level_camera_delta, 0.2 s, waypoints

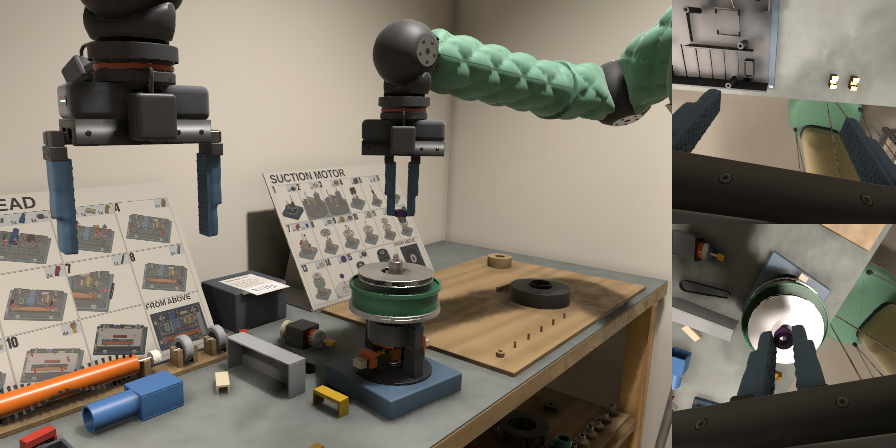R 93 126 808, 0 100 0, 99 0 -11, 17. L -164 98 488, 0 100 0, 79 0 62, 110. Base. Camera 1204, 0 18 98, 100 -1 0

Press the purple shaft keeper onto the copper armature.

R490494472500500500484 L500500500500500500500 B500500500
